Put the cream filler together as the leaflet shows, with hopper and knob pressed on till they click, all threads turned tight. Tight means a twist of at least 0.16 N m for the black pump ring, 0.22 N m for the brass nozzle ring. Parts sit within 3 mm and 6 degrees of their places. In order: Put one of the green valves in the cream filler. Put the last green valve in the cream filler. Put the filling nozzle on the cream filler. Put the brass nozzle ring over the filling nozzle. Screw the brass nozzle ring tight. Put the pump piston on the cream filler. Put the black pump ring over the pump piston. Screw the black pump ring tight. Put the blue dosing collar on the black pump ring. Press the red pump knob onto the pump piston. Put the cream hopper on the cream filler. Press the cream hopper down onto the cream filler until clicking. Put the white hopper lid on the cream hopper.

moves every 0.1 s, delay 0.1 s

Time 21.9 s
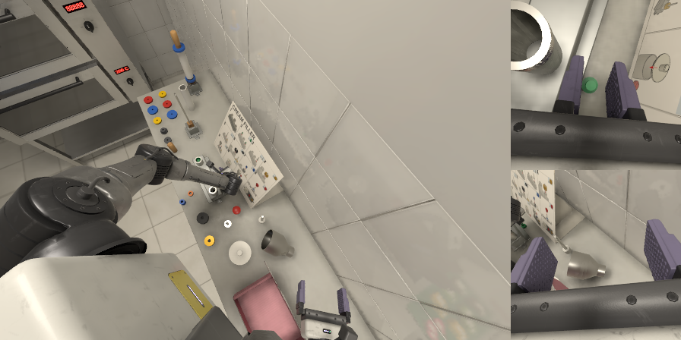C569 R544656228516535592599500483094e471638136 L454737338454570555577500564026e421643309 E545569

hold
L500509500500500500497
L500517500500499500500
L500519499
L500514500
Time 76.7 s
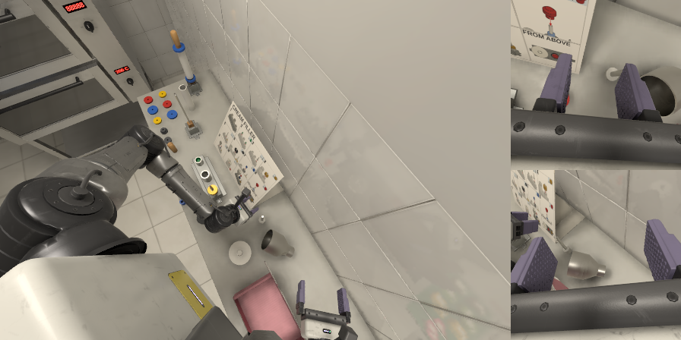C569 R544656228516535592599500483094e471638136 L499707291558570541558500419048e418635318 E545569

L525512486500504500500
L512510493500502500500
L504505498
hold
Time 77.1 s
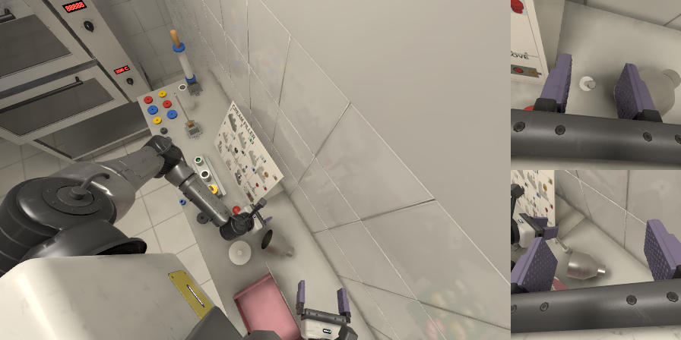C569 R544656228516535592599500483094e471638136 L510711285561570538553500415048e428641314 E545569

hold
L499509500500500500480
L499519500
L499526499
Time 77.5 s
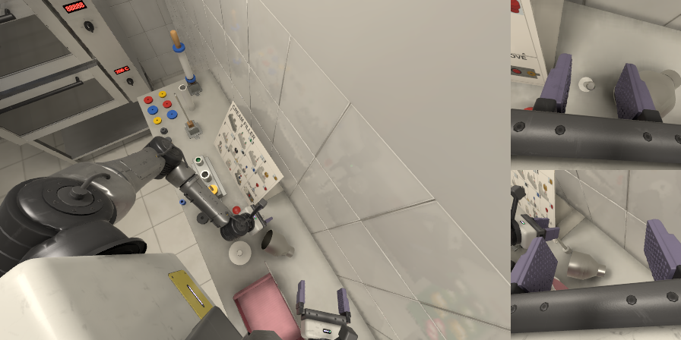C569 R544656228516535592599500483094e471638136 L510713285561569538553500415048e428641313 E545569

L500529500
L500530500
L500528500e510508489
L499523500
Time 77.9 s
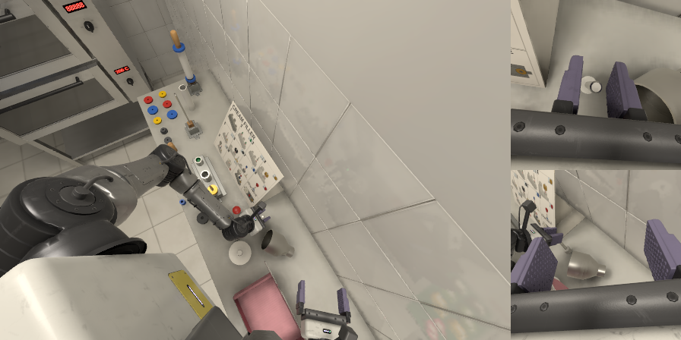C569 R544656228516535592599500483094e471638136 L510725285561569538553500415028e430645308 E545569

L500515500
L500508500
hold
hold
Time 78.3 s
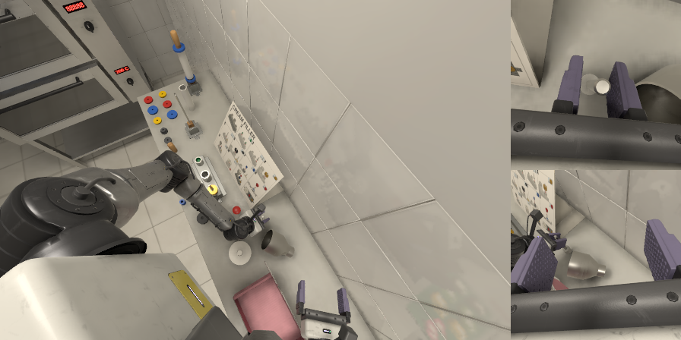C569 R544656228516535592599500483094e471638136 L510732284561569538553500415028e433647305 E545569

L500500500500500500472
hold
hold
hold
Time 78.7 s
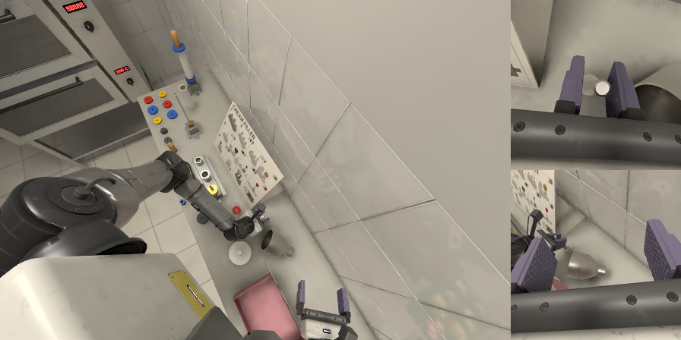C569 R544656228516535592599500483094e471638136 L510732284561569538553500415021e433647305 E545569

hold
hold
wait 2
L495488504500499500500
L489476508500498500500
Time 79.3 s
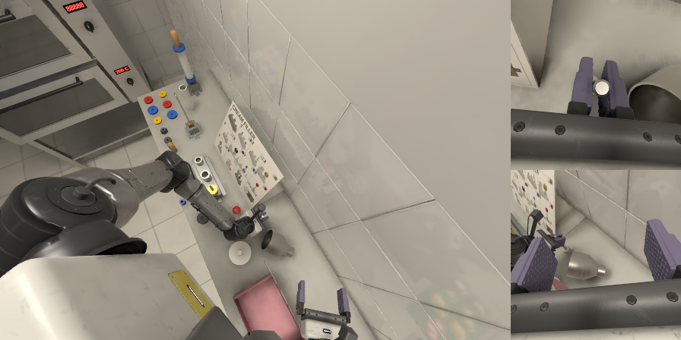C569 R544656228516535592599500483094e471638136 L510732284561569538553500415011e433647305 E545569

L477472518500495500500
L467475526500492500500
L460476530500490500500
L459476531500490500500
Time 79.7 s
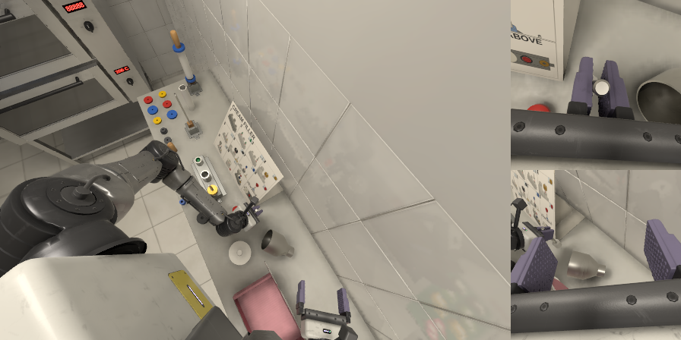C569 R544656228516535592599500483094e471638136 L501722291558570542559500419011e423641312 E545569

L459477531501490500500e466474517
L459477530501491500500e468472516
L460477531500491500500
L460477531500490500500
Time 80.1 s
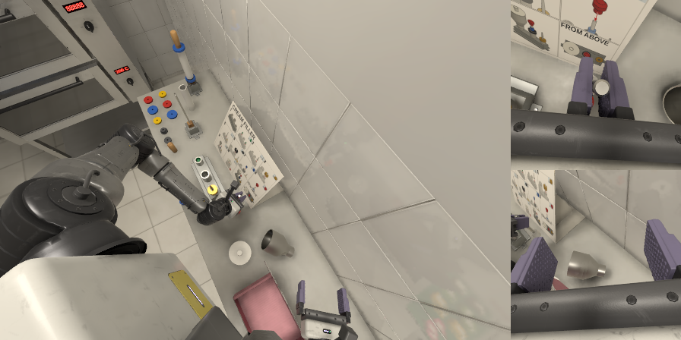C569 R544656228516535592599500483094e471638136 L484712304551569550570500428011e408630319 E545569

L459477530500490500500
L459477530501490500500
L459477531501490500500
L460477531500490500500
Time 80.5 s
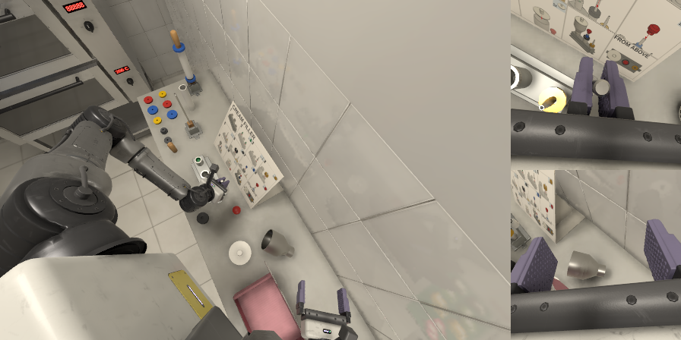C569 R544656228516535592599500483094e471638136 L467702317544570557579500439011e394617323 E545569

L459477530500490500500
L460481529500490500500
L466500526500492500500
L473520520500494500500
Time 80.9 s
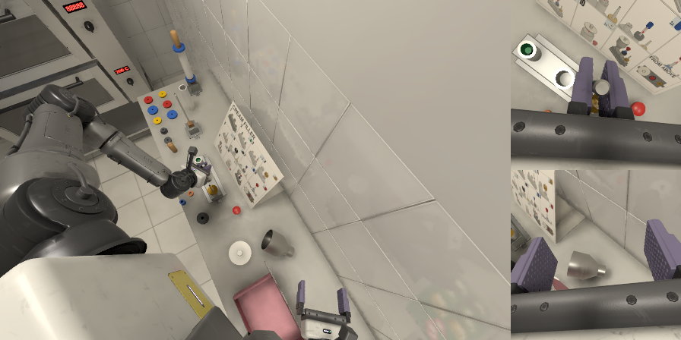C569 R544656228516535592599500483094e471638136 L449693329535569563587500451011e383601325 E545569

L485528510
L495524503500498500500e509514500
L500514500
L501504500
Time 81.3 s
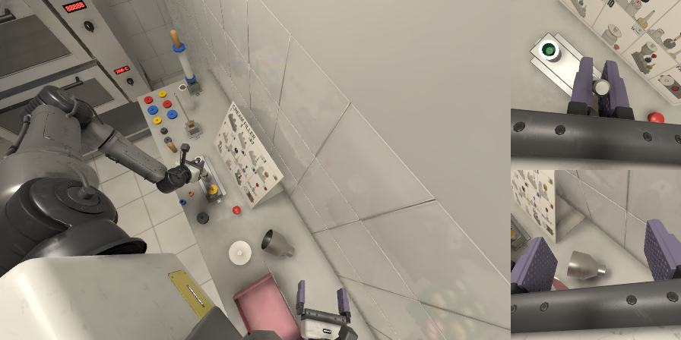C569 R544656228516535592599500483094e471638136 L442702335531569565590500456011e384603324 E545569

hold
hold
L500501500
L500503500
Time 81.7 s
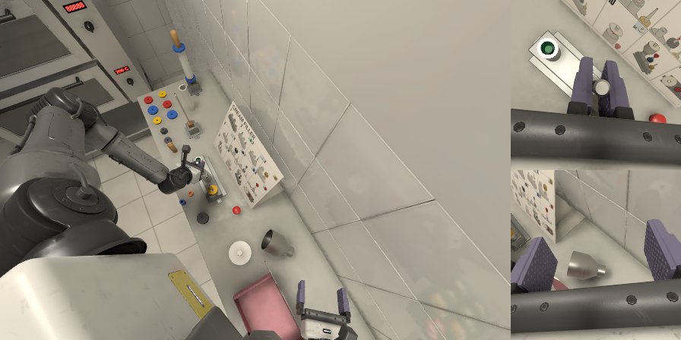C569 R544656228516535592599500483094e471638136 L442703335531569565590500457011e385604324 E545569

L500504500
L501505500
L500505500
L500504500
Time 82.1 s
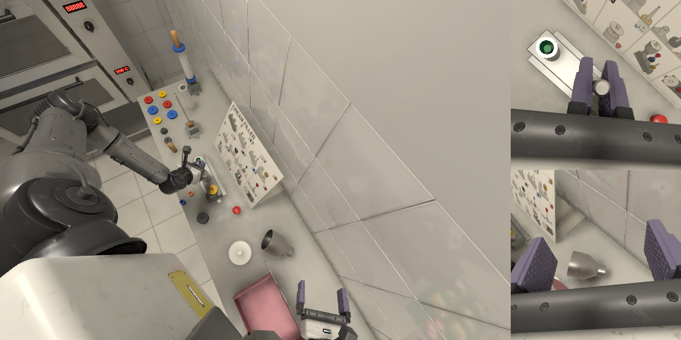C569 R544656228516535592599500483094e471638136 L442705335531569565590500457011e385605324 E545569

L500502500
L500501500
hold
hold
L500508500
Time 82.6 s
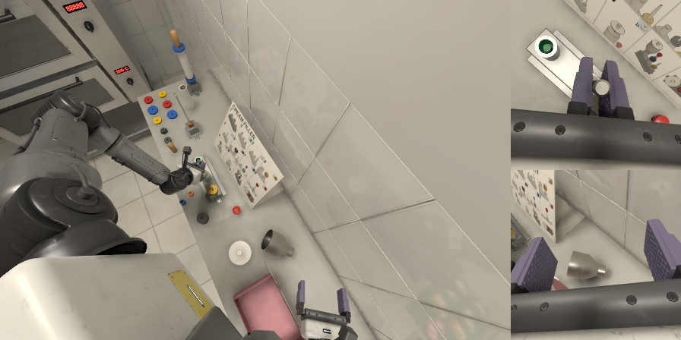C569 R544656228516535592599500483094e471638136 L442706335531569565590500457011e386606324 E545569

L500516500
L500521500
L500521500
L500520500
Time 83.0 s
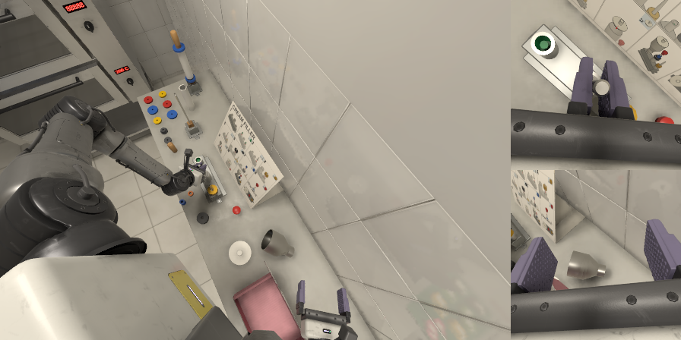C569 R544656228516535592599500483094e471638136 L442710335531569565590500457011e387610323 E545569

L500518500
L500513500
L500508500
L500504500
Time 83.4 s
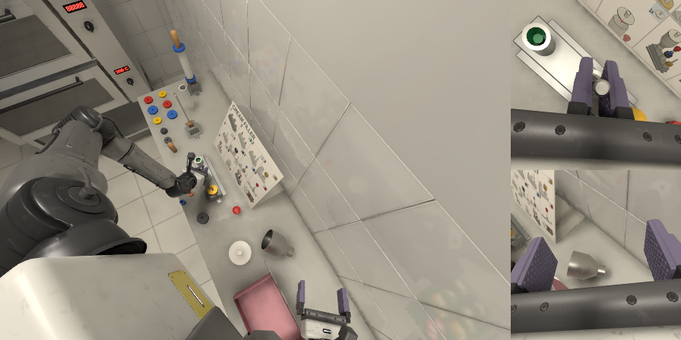C569 R544656228516535592599500483094e471638136 L442719335531569565590500457011e390616321 E545569

hold
hold
L500501500500500500510
L500501500500500500508
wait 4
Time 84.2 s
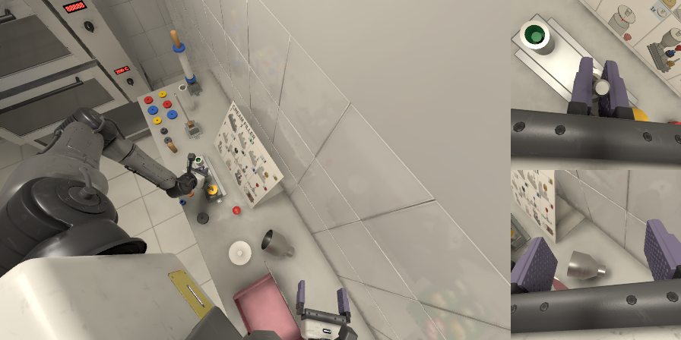C569 R544656228516535592599500483094e471638136 L442720335531569565590500457011e391617321 E545569

hold
hold
L500497500500500500509
L500486500
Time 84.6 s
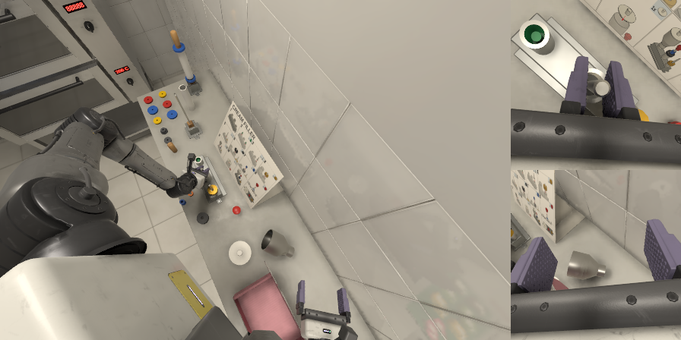C569 R544656228516535592599500483094e471638136 L442720335531569565590500457019e391617321 E545569

L499473498
L497466488
L495467474500501500540
L492483459499501501540
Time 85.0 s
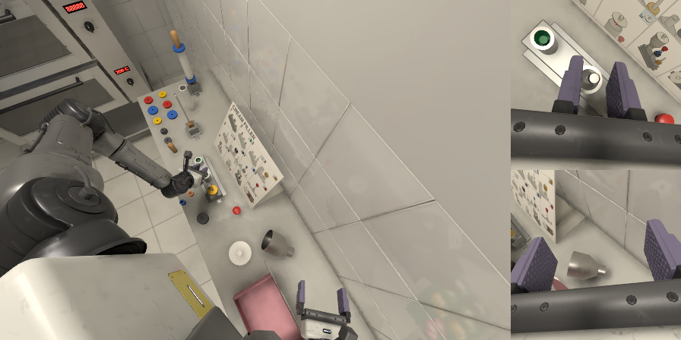C569 R544656228516535592599500483094e471638136 L441709331531569565590500457032e387610322 E545569

L490500450499501501540
L491511445499501500500e502522487
L492514446499501500500e505526485
L495517448499502501500
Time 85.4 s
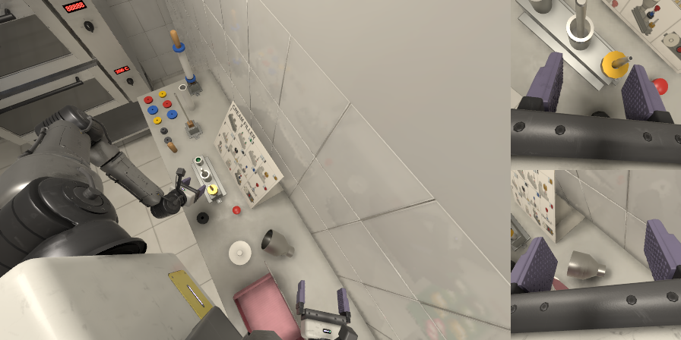C569 R544656228516535592599500483094e471638136 L438709311531571563589500455068e384613319 E545569

L498521449498502501500
L502530457498502501500
L504540469498502501500
L504548482
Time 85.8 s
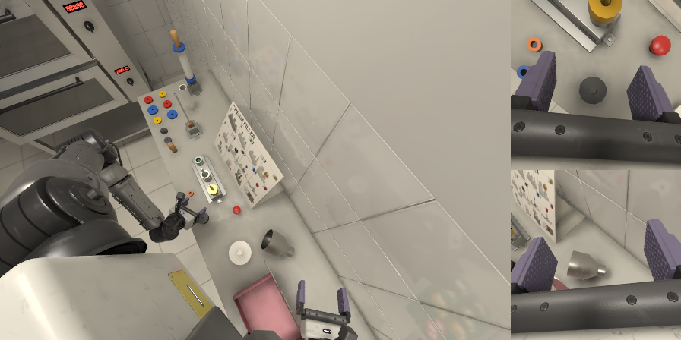C569 R544656228516535592599500483094e471638136 L437719291532572561588500453076e388626310 E545569

L502549491
L500540497e518522485
L500527500
L500513501
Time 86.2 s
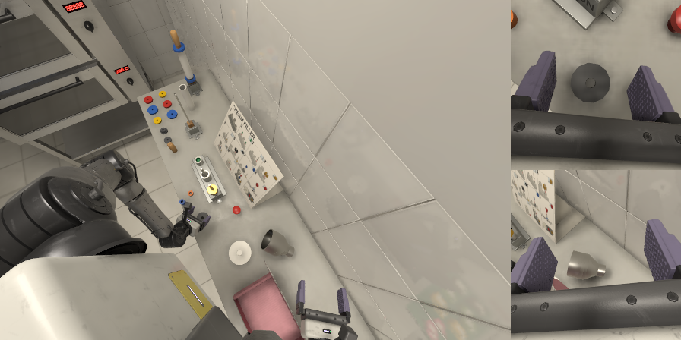C569 R544656228516535592599500483094e471638136 L438736287533573560588500452076e395638301 E545569

L500504500
hold
hold
hold
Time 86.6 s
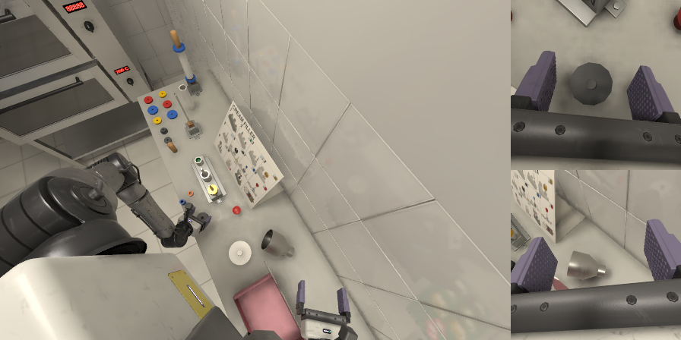C569 R544656228516535592599500483094e471638136 L438740288533573560588500452076e397640300 E545569

hold
L500511500500500500494
L500522500
L501524499
L500519499
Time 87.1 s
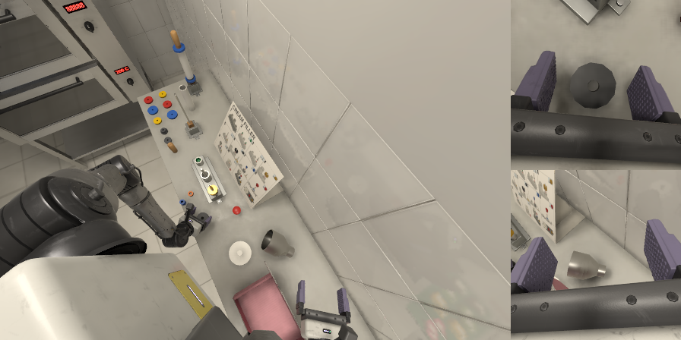C569 R544656228516535592599500483094e471638136 L438744288533573560588500452076e399642298 E545569

L499511500
hold
hold
L500500500500500500460
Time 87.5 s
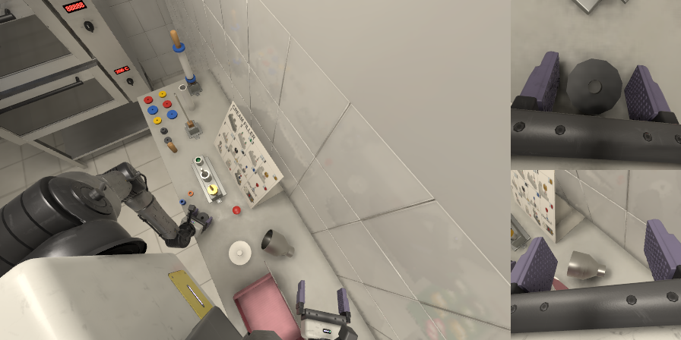C569 R544656228516535592599500483094e471638136 L438750288533573560588500452070e401645295 E545569

L500500500500500500460
L500500500500500500460
L500500500500500500460
L500500501500500500490
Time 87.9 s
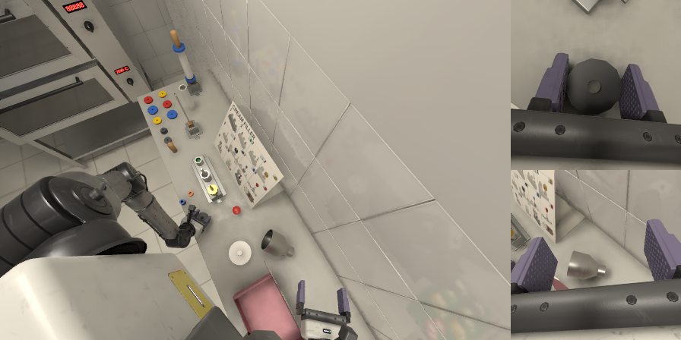C569 R544656228516535592599500483094e471638136 L438750288533573560588500452053e401645295 E545569

L500499500500500500490
L500499500500500500490
L500500500
hold
hold
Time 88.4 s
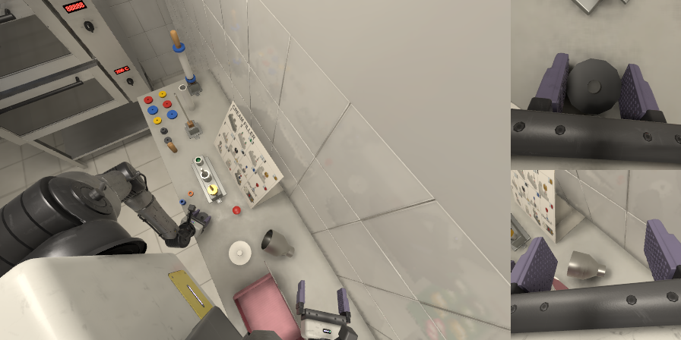C569 R544656228516535592599500483094e471638136 L438750288533573560588500452053e401645295 E545569

hold
L500488502
L499474505500499500500
L496463512500498500500
L495458518500496500500
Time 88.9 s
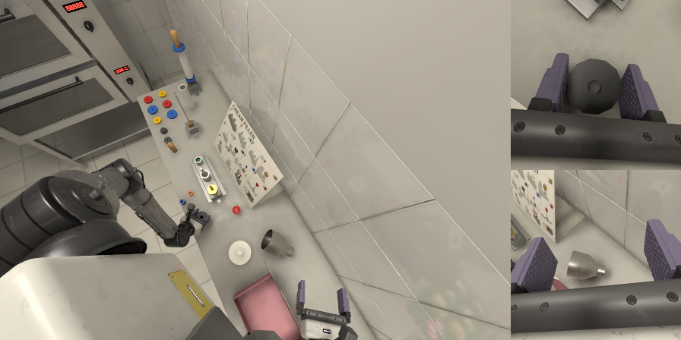C569 R544656228516535592599500483094e471638136 L438744289532573560588500453053e398642298 E545569

L496455523500495500500e482468529
L497455527500495500500
L499458530500496500500
L501461533500497499500
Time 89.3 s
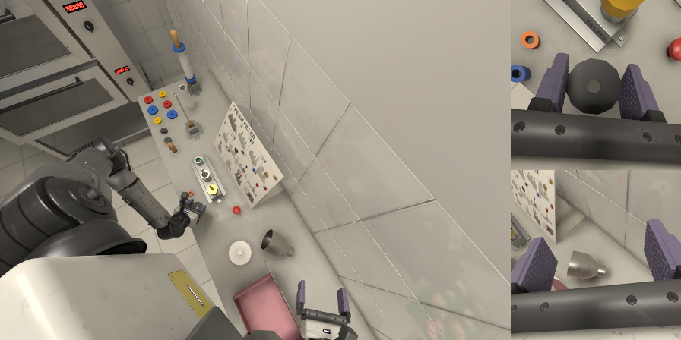C569 R544656228516535592599500483094e471638136 L436729296529574561591500457053e391629309 E545569

L504464537501497499500
L506466539501497500500
L507468540500497500500
L507470540500497500500
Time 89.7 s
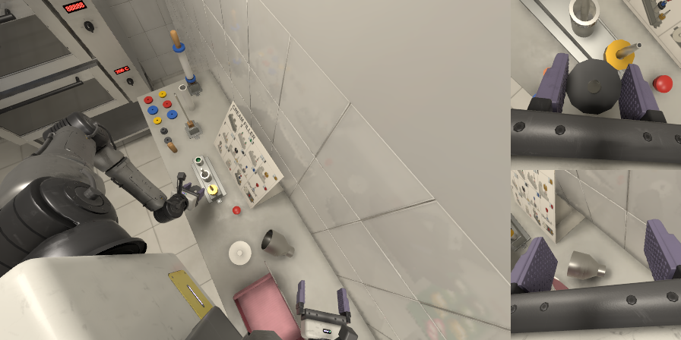C569 R544656228516535592599500483094e471638136 L437711312525573563593500463053e385615318 E545569

L508471542500497500500
L508475540500498500500
L506493532500498500500
L504513521
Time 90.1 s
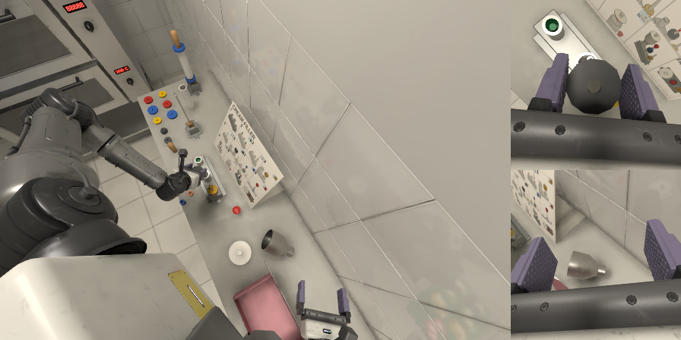C569 R544656228516535592599500483094e471638136 L441699329523574564594500466053e383602324 E545569

L503522509
L501519503
L499511500
hold
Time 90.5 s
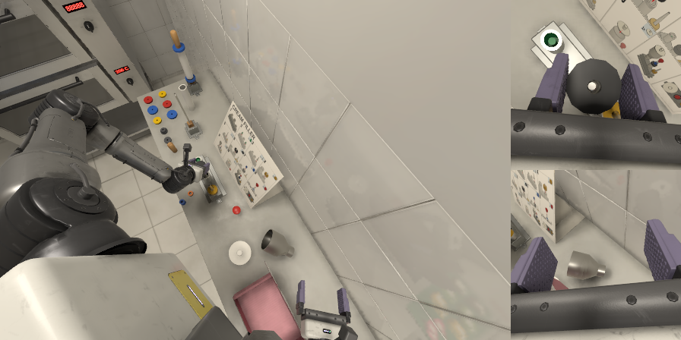C569 R544656228516535592599500483094e471638136 L442704335522574564594500467053e385606324 E545569

hold
hold
L500501499
L500502499
L500504500
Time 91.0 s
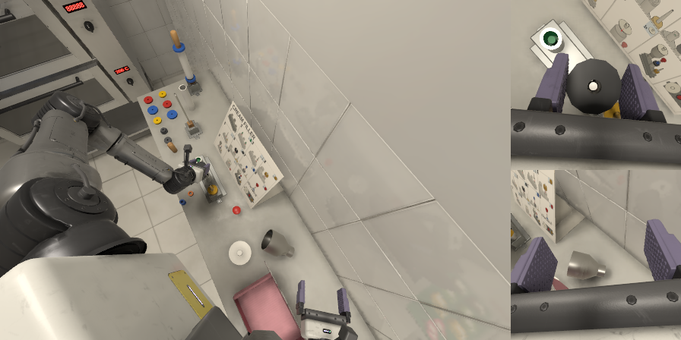C569 R544656228516535592599500483094e471638136 L442706335522574564595500467053e386607324 E545569

L500504500
L500505500
L500504500e504503501
L500503500e504501502
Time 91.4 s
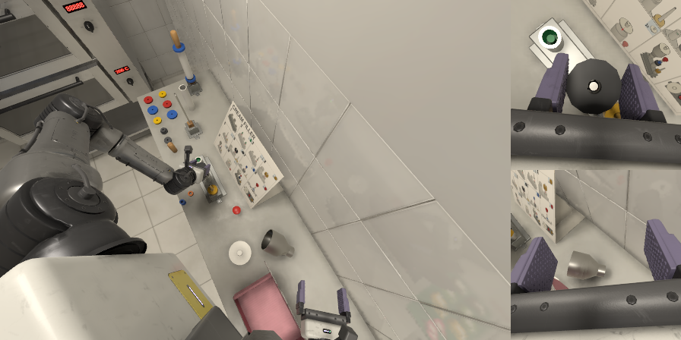C569 R544656228516535592599500483094e471638136 L442708335522574564595500467053e386608323 E545569

hold
hold
hold
L500508500
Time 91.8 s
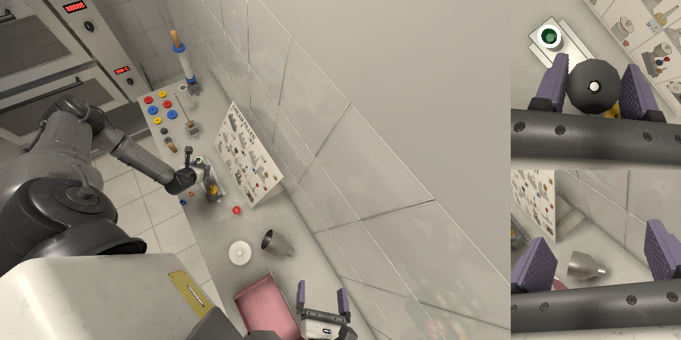C569 R544656228516535592599500483094e471638136 L442709335522574564594500467053e387609324 E545569

L500517500
L500522499
L500522500
L500520500
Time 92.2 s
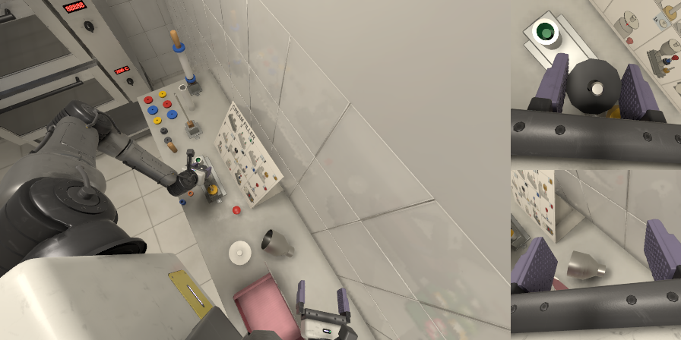C569 R544656228516535592599500483094e471638136 L442716335522574564594500467053e389613323 E545569

L500517500
L500512499
L499508500
L499506500
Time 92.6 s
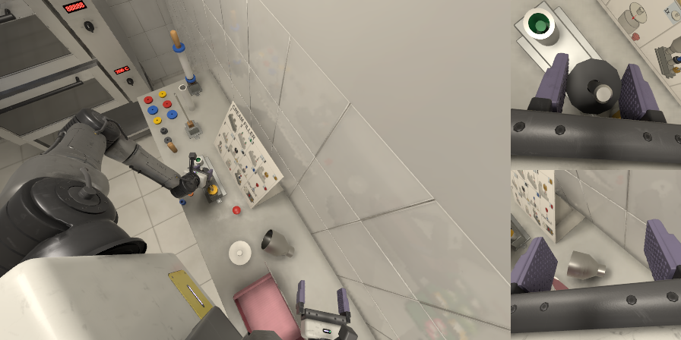C569 R544656228516535592599500483094e471638136 L442722335522574564595500467053e392618321 E545569

L500505500
hold
hold
L501501500500509500506
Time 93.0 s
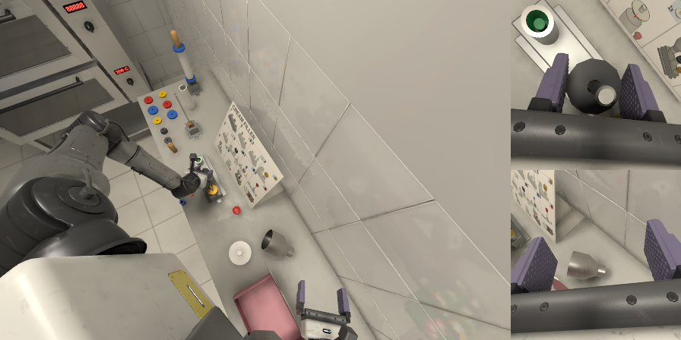C569 R544656228516535592599500483094e471638136 L442724335522573564595500467053e393619320 E545569

L502501499500521500500
L504501498500533500500
L504501497500542499500
L504501497500542500500e498488508
